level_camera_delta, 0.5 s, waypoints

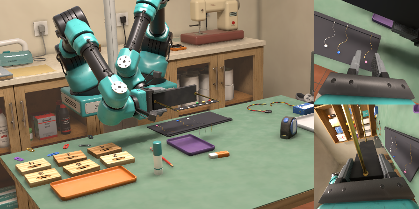R -11 470 1719, 85 1 53, -1 100 0, 60. L -28 543 1816, 52 65 -55, -73 0 -69, 30. Camera 1401, -1 27 96, 100 5 0

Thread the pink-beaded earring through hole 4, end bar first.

R500499500500500499490 L496510497500500500500
